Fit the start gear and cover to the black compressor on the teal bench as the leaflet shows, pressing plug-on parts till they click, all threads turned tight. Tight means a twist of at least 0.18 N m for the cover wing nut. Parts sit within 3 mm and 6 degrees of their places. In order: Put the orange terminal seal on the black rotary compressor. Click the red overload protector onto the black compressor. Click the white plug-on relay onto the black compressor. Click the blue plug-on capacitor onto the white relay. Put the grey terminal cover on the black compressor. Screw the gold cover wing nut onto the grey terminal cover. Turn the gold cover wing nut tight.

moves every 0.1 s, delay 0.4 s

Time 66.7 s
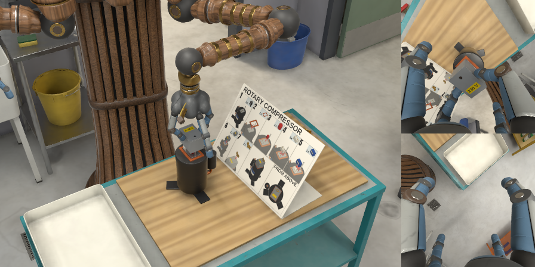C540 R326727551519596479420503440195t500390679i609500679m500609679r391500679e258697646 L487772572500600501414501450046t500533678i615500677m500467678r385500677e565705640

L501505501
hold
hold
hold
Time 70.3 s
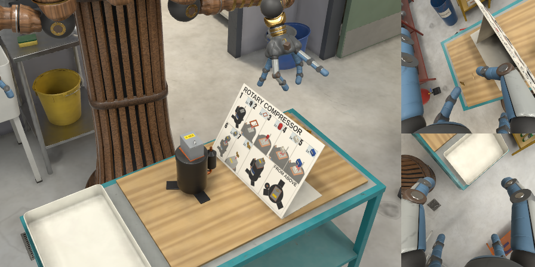C540 R326726551519596479420503440195t500390679i609500679m500609679r391500679e258697645 L578764632528585455433483427059t500540679i646500657m500461679r356500659e578736759

L513522510500496501500e476560480
L514524510500497501500e473555480
L517533512504496504500e477542483
L521544514510495508500e487525486
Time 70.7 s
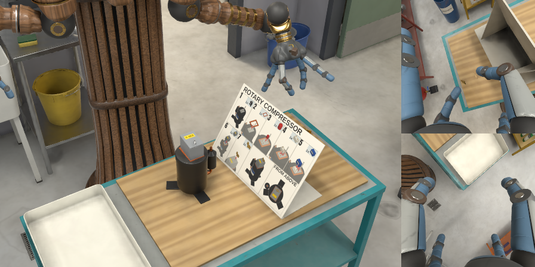C540 R326726551519596479420503440195t500390679i609500679m500609679r391500679e258697645 L585772636528585455437480425059t500540679i645500659m500461679r356500659e571767756

L520547512517495512500e505503485
L516545508522496515500e523480484
L512542505522497514500e531464490
L509540504520498512500e530461494
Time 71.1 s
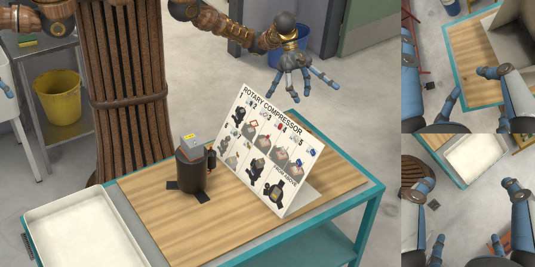C540 R326726551519596479420503440195t500390679i609500679m500609679r391500679e258697645 L592786641525588459443479421059t500540679i645500659m500461679r356500659e560790748

L506533504514499508500e522468497
L503526503508500504500e513478501
L501515502503500502500e506488502
L500505501
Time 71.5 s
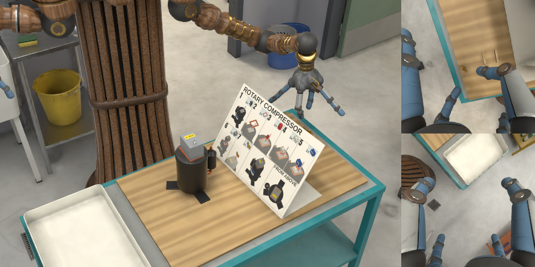C540 R327726551519596479420503440195t500390679i609500679m500609679r391500679e258697645 L598807645506599489450494414059t500540679i645500659m500461679r356500659e566785743

hold
hold
hold
hold
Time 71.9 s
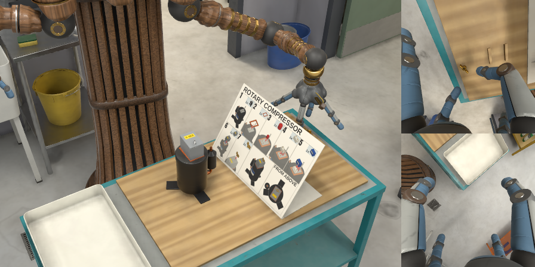C540 R326726551519596479420503440195t500390679i609500679m500609679r391500679e258697646 L599817647500600501451500413059t500540679i645500659m500461679r356500659e573775743

L499499501
L498499500
L499499500
hold
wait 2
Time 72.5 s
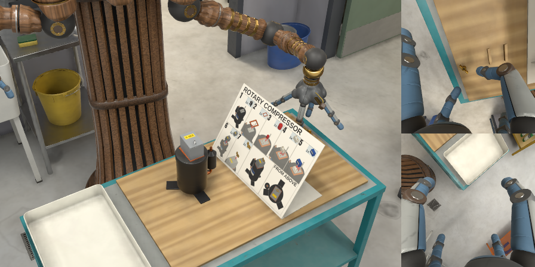C540 R326726551519596479420503440195t500390679i609500679m500609679r391500679e258697646 L599817646500600500451500413059t500540679i645500659m500461679r356500659e573775743

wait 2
L500507501t500494500i501500499m500506500r498500498e502494503
L501515501t500488500m500512500e504488507
L502520501t500487500m500512500e505486508
L501522501t500491500m500509500e504488507
L501518502t500496498i501500499m500506497r498500498e501495504
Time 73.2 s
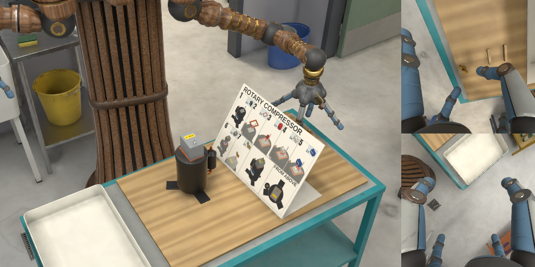C540 R326726551519596479420503440195t500390679i609500679m500609679r391500679e258697646 L599817646500600500451500413059t500540679i645500659m500461679r356500659e573775743

L501511502t500498500i502500498m500503500r497500497
L500505501t500499499m500502499
Lt500496499i501500499m500505499r498500498
Lt500499500i503500497m500501500r496500497
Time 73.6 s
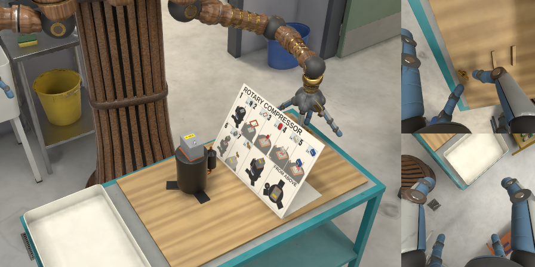C540 R326726551519596479420503440195t500390679i609500679m500609679r391500679e258697646 L599827646500600500450500413034t500526679i644500660m500473679r357500660e574769746

Lt500499500i503500497m500502500
Lt500500501m500499501
Lt500497501m500503501
Lt500496501m500504501
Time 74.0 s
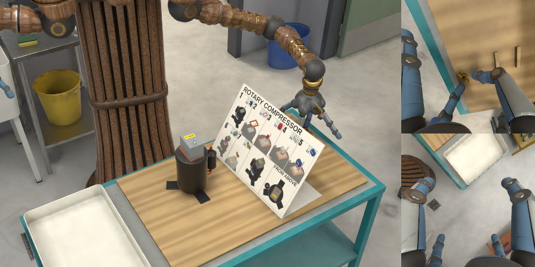C540 R326726551519596479420503440195t500390679i609500679m500609679r391500679e258697646 L599829646500600500451500413027t500523678i643500661m500477678r358500661e574770747

Lt500495500
Lt500494500m500506500
Lt500494500m500506500
Lt500495500m500506500
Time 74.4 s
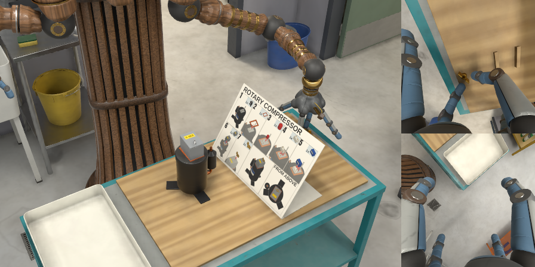C540 R326726551519596479420503440195t500390679i609500679m500609679r391500679e258697645 L599829646500600500451500413025t500522679i642500661m500478679r354500658e574770747

Lt500494499m500506499
Lt500494499m500507499
Lt500495500m500506499
Lt500496501m500506500
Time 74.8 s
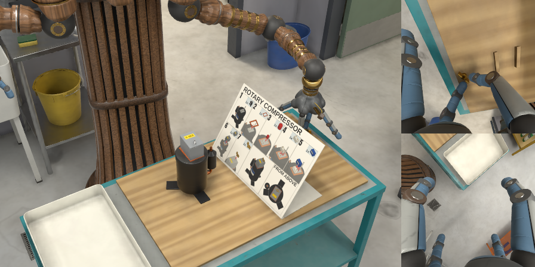C540 R326726551519596479420503440195t500390679i609500679m500609679r391500679e258697645 L599829646500600500451500413012t500515679i642500661m500484680r354500657e574770747

Lt500498498i503500497m500504497r501500501
L500498501t500495496i500500499m500509494r505500505
L500489501t500492493i496500503m500514490r507500506
L500477501i493500505m500513492r508500506e509478502
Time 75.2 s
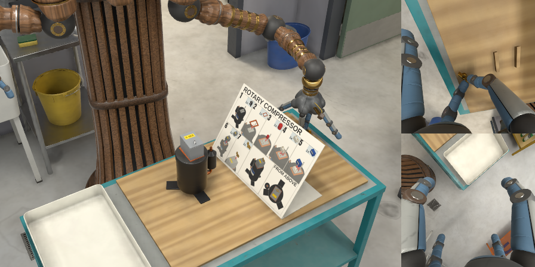C540 R326726551519596479420503440195t500390679i609500679m500609679r391500679e258697645 L599829646500600500451500413001t500510679i642500661m500489680r354500657e574770747

L500464501498499498500t500491495i494500504r508500506e512465506
L499456502496499497500i496500503r508500506e508470508
L498462502493499497500r508500505e499488512
L498472502491499496500i501500499r508500505e491508513
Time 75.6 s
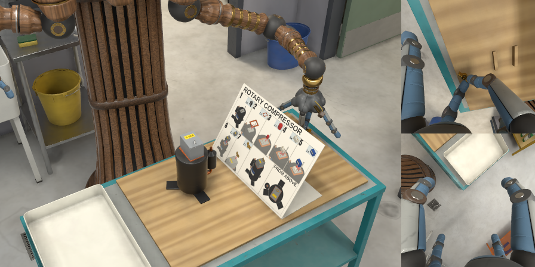C540 R327726551519596479420503440195t500390679i609500679m500609679r391500679e258697645 L599826646500600500451500413000t500509678i637500666m500491678r359500662e574769747

L499478501491499495500r508500505e484532507
L499479501491499495500r508500505e479550497
L499479501490498495500r509500505e475558489
L499478502489497494500e473557485
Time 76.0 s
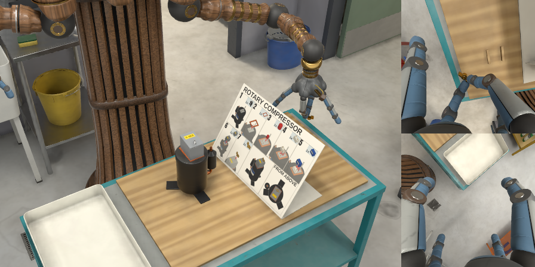C540 R326726551519596479420503440195t500390679i609500679m500609679r391500679e258697646 L599809646505600493452496413000t500509678i629500671m500491678r369500669e577758751

L499478502489497493500e474549484
L499479502488497493500i505500497r504500502e476540486
L498475502488496494500e481529489
L495461500487494495500e493512492
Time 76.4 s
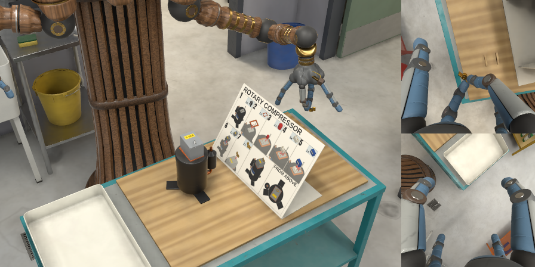C540 R326726551519596479420503440195t500390679i609500679m500609679r391500679e258697645 L599799646513597477453486413000t500509678i624500674m500491678r379500675e568776752

L491450495487492497500e508495492
L484447489491490501500e524479485
L477448483495489505500
L471453478496489506500
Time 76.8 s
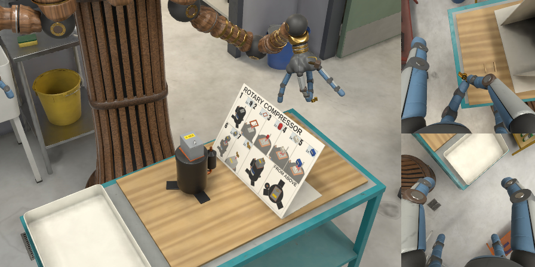C540 R326726551519596479420503440195t500390679i609500679m500609679r391500679e258697645 L599787646524589461457474414000t500509678i627500672m500491678r383500677e558794747

L466459474496488507500e535460470
L461465471496487508500e534453472
L458470470495487508500e530450474
L456477469495487507500e524456467
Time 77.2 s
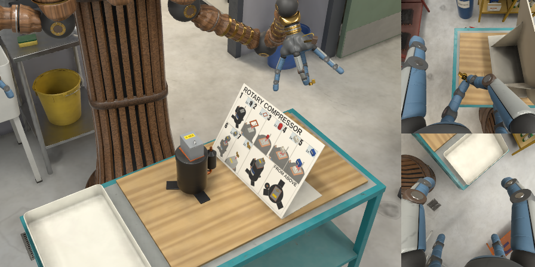C540 R326726551519596479420503440195t500390679i609500679m500609679r391500679e258697645 L591764640528584454471462412000t500509678i629500671m500491678r383500677e566786740

L456483468495487508500e520459463
L456490467495487508500e518450470
L456495468496487508500e516445473
L455500469496487508500e512448469
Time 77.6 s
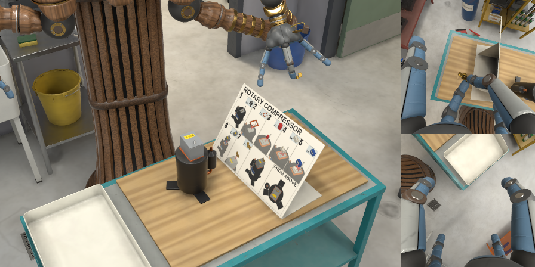C540 R326726551519596479420503440195t500390679i609500679m500609679r391500679e258697645 L574750627528584454494454411000t500509678i629500671m500491678r383500677e581767728

L454504469495487508500e506463458
L454508468495488507500e503461457
L455512468495489507500e499452460
L455514469496489507500e495457455
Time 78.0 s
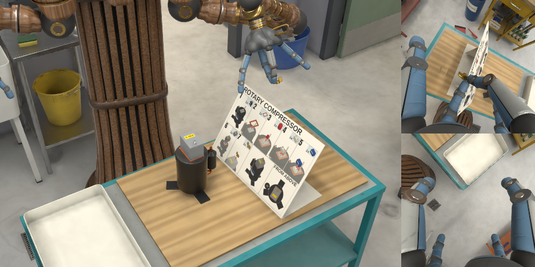C540 R326726551519596479420503440195t500390679i609500679m500609679r391500679e258697646 L554746612529585455518449416000t500509678i629500671m500491678r383500677e589745714

L455515470496489507500e490468448
L455516469496490507500e485481443
L454516468496491506500e481478443
L455516468499492507500e476465447
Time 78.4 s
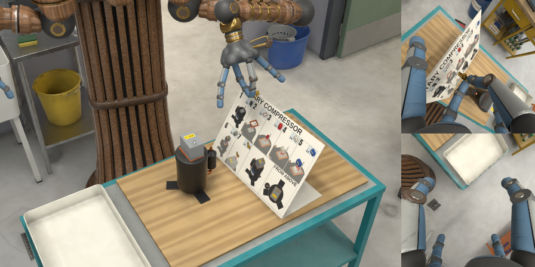C540 R326726551519596479420503440195t500390679i609500679m500609679r391500679e258697646 L534750598529585455539447425000t500509678i629500671m500491678r383500677e590725695

L456514469504493508500e474473448
L461510472512495511500e474495450
L468508475520496515500e478511457
L474507478522498517500
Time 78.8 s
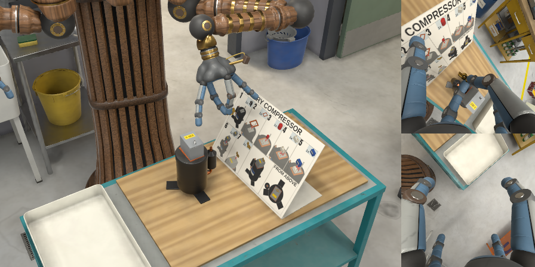C540 R326727551519596479420503440195t500390679i609500679m500609679r391500679e258697646 L513758583528585455555448435000t500509678i629500671m500491678r383500677e584712671

L477506481521499515500
L480505484516499511500
L482505487509499507500e482505477
L488503493504500503500e488496487
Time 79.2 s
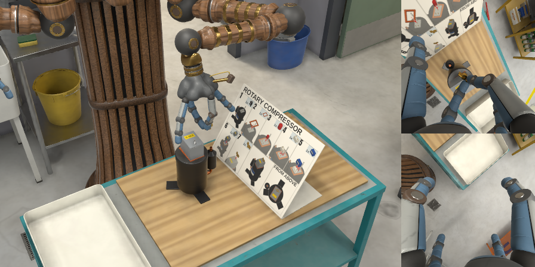C540 R326727551519596479420503440195t500390679i609500679m500609679r391500679e258697646 L496763571515596478568474431000t500509678i629500671m500491678r383500677e572707649

hold
hold
L502499501
hold
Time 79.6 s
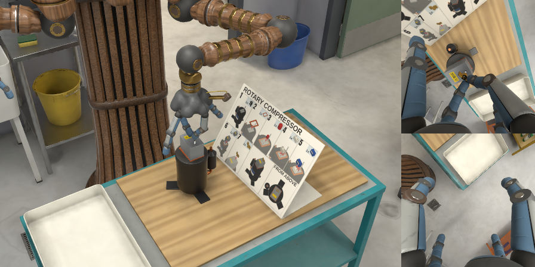C540 R326726551519596479420503440195t500390679i609500679m500609679r391500679e258697646 L487766565500600500571499429000t500509678i629500671m500491678r383500677e564711636

hold
Lm501511494r501500500
L501499502
hold
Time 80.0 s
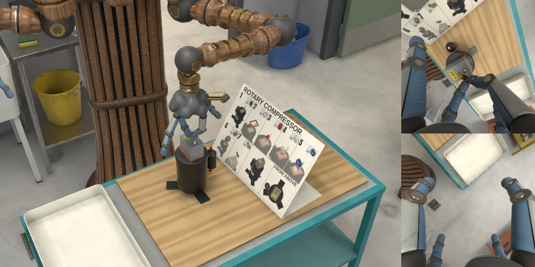C540 R326726551519596479420503440195t500390679i609500679m500609679r391500679e258697646 L487766564500600500570500429000t500509678i629500671m500491678r383500677e563710635

L502500502
hold
hold
hold
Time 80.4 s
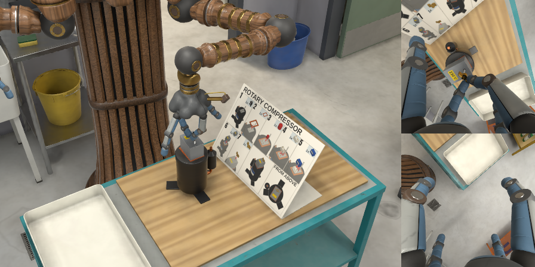C540 R326727551519596479420503440195t500390679i609500679m500609679r391500679e258697646 L487766564500600500570500429000t500509678i629500671m500490679r384500677e563710635

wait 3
Lm500512493
L501499502
hold
hold
L501504501502500500500
L501509500504500500500
L501510500504500501500
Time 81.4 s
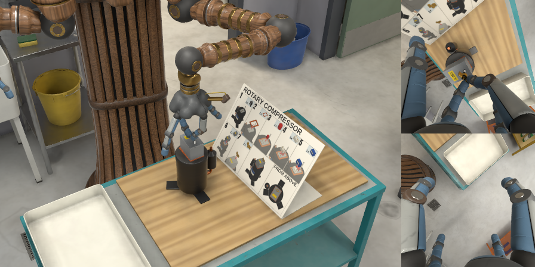C540 R326726551519596479420503440195t500390679i609500679m500609679r391500679e258697646 L487766565500600500570500429000t500509678i629500671m500490679r384500677e563710635

L501509501
L501508502500500500500
L501506502500503500500
L499503504500521501500
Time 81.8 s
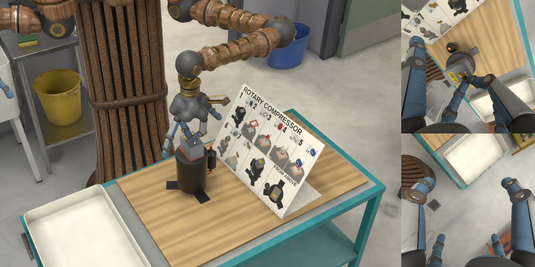C540 R326726551519596479420503440195t500390679i609500679m500609679r391500679e258697646 L487769564500600503570502429000t500509678i629500671m500490679r384500677e562711634

L498501506499539502500
L498501507499547502500
L499501508500549502500
L500501508500549502500
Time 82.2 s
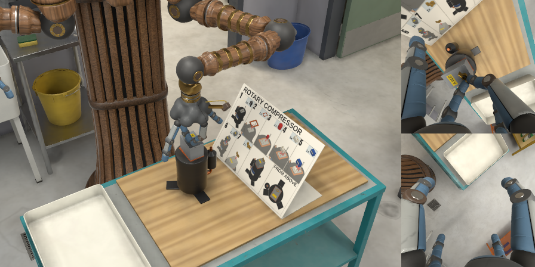C540 R326726551519596479420503440195t500390679i609500679m500609679r391500679e258697646 L487772565500600505566504425000t500509678i629500671m500490679r384500677e562713634

L501501508500548502500e501511500
L502501508500547502500e501512500
L504501507500547502500e501508501
L505501507500547502500e502508502
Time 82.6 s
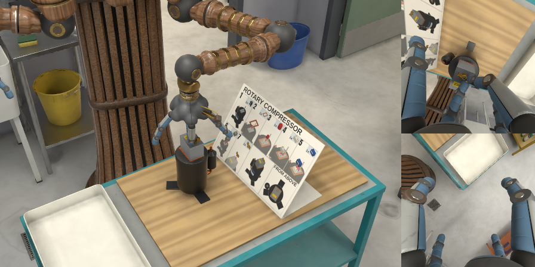C540 R326727551519596479420503440195t500390679i609500679m500609679r391500679e258697646 L486772567500600504501504400000t500509678i629500671m500490679r384500677e562716634

L506500506500547502500e501508501
L506501505500547502500e501507501
L507501505500546502500e501508501
L507501503500546502500
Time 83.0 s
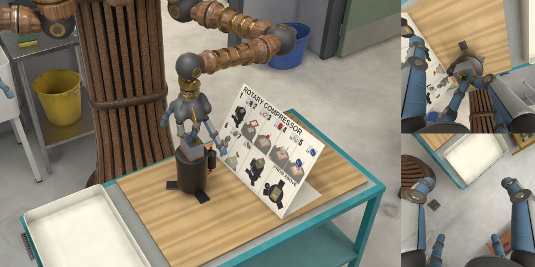C540 R326727551519596479420503440195t500390679i609500679m500609679r391500679e258697646 L487772569500600504434503425000t500509678i629500671m500491678r384500677e564719635

L507501502500545502500
L507501501500545501500
L507501500500545501500
L507501499501544502500
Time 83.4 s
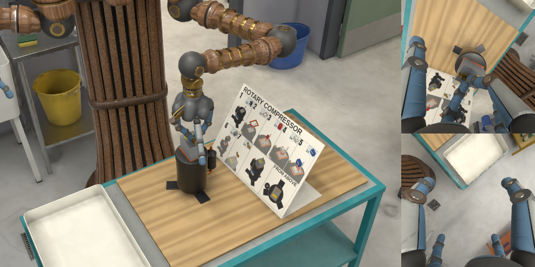C540 R326726551519596479420503440195t500390679i609500679m500609679r391500679e258697646 L489772570499600504401500486000t500509678i629500671m500491678r384500677e565722636

L506501499501534502500e499507499
L503501501500516501500
L502501502
L502501502500500499500
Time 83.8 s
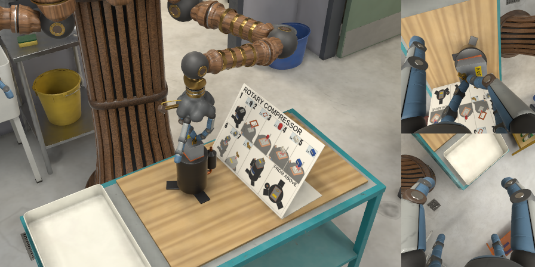C540 R326727551519596479420503440195t500390679i609500679m500609679r391500679e258697646 L491772570500600504415498553000t500509678i629500671m500491678r384500677e566723637

hold
L501499501500500501500
hold
L501500502
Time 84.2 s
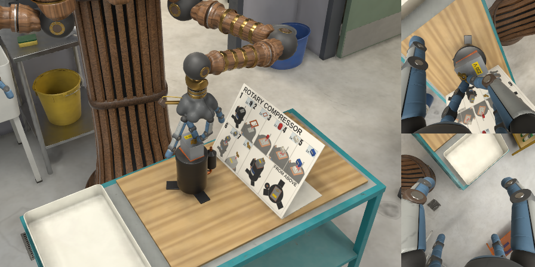C540 R326727551519596479420503440195t500390679i609500679m500609679r391500679e258697646 L492772570499600504430497571000t500509678i629500671m500491678r384500677e566725638

hold
L501499501
hold
hold
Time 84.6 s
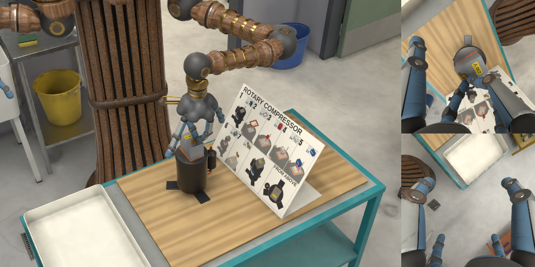C540 R326726551519596479420503440195t500390679i609500679m500609679r391500679e258697646 L492772570499600504430496571000t500509678i629500671m500491678r384500677e566725638

hold
L501500502t500493496m500508496e500495500
L502501502500499499500t500498499m500502499e501489500
Lt500501500m500499500e500487500
L501500501500499500500t500502500m500499500e500488500
L499500497497492500500t500502500m500498500e500476502
L499499494495484500500t500502500m500498500e500476502
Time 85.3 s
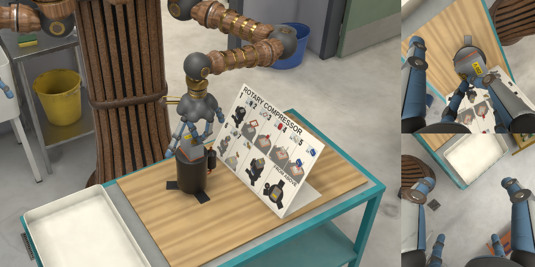C540 R326726551519596479420503440195t500390679i609500679m500609679r391500679e258696646 L492772570499600504430496571000t500509678i629500671m500490679r384500677e566724638

L507497500496481500500t500506500i504500497m500494500r493500497e504487507
L516498505498481500500t500512499i508500494m500488500r483500491e509496512
L521501504500481500500t500514498i506500495m500487500r483500490
L521499499500481500500t500511497i513500490r484500490
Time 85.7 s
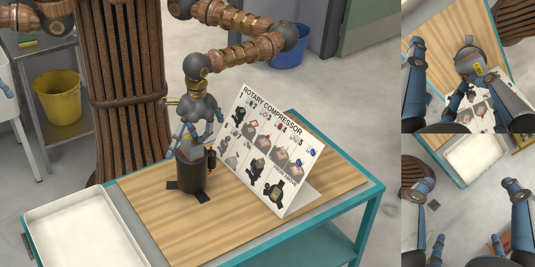C540 R326726551519596479420503440195t500390679i609500679m500609679r391500679e258697646 L491773569500600503426498567003t500512679i629500671m500489679r384500677e566716639

L516500493500481500500t500506498r485500489
L510499489499481500500t500500498i510500492r488500491
L501499487499481500500t500497499i505500496r492500493
L493500487500481500500t500496500i505500496
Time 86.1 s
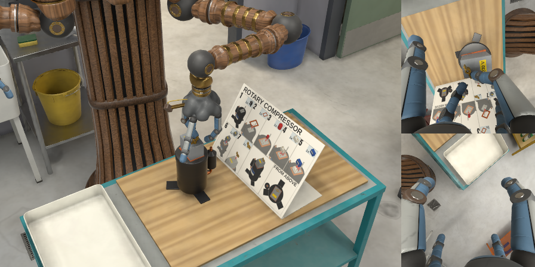C540 R326726551519596479420503440195t500390679i609500679m500609679r391500679e258697646 L496772569500600500410500543027t500526679i631500669m500480678r371500670e570712643

L486500492500481500500t500497501r498500498
L482500498499481500500t500499502
L481500507499481500500i502500498
L482499515500481500500t500502502
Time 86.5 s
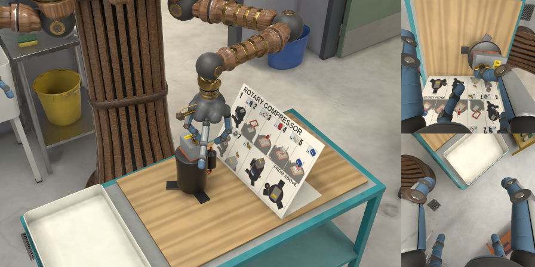C540 R326726551519596479420503440195t500390679i609500679m500609679r391500679e258697646 L501772565500600500401500515036t500530677i642500661m500474679r356500660e570711643

L488499521500481500500t500502502
L494500524500481500500i503500497
L501500524500481500500
L508499522500482500500
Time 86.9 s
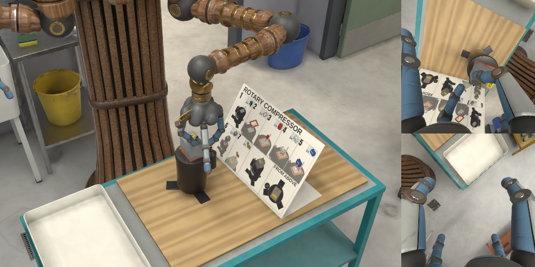C540 R326727551519596479420503440195t500390679i609500679m500609679r391500679e258697646 L494772563500600500401500485031t500525677i644500659m500474679r354500658e566710639

L514499516500482501500t500498500e510502514
L517500509500481501500e509502513
L516500501501481500500t500496499e505500507
L514499494501481500500t500496498e501500501
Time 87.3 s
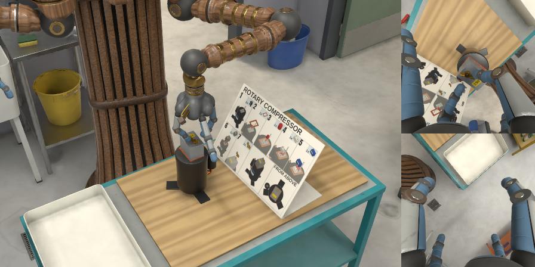C540 R326726551519596479420503440195t500390679i609500679m500609679r391500679e258697646 L491772572500600500410500456034t500528680i644500660m500474679r354500658e568707642

L508500488500481500500t500496498
L501500485500481500500
L493500486500481500500
L486500488500481499500t500502501
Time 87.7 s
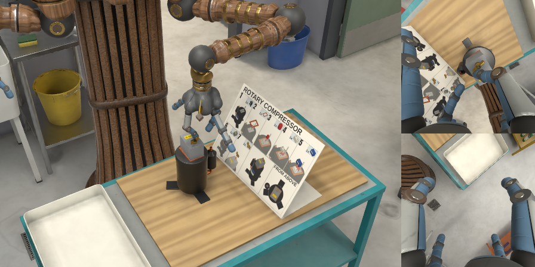C540 R326726551519596479420503440195t500390679i609500679m500609679r391500679e258697646 L497772576500600500426500432034t500528680i644500660m500474679r354500658e572707648

L481500494499482499500t500504502
L478499501499482500500
L479499509499481500500t500504502
L482499514500481500500t500503501
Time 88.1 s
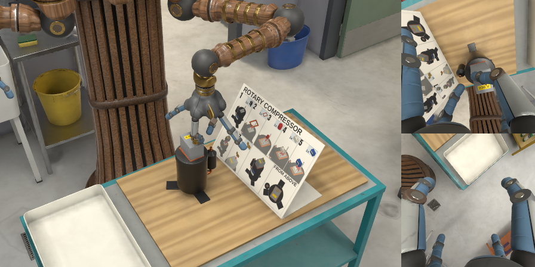C540 R326726551519596479420503440195t500390679i609500679m500609679r391500679e258697646 L497772570499600500450500414028t500522677i644500660m500474679r354500658e570706645

L488500519500482501500
L495500520500482501500
L503499519500481500500
L509499515500481500500t500497499
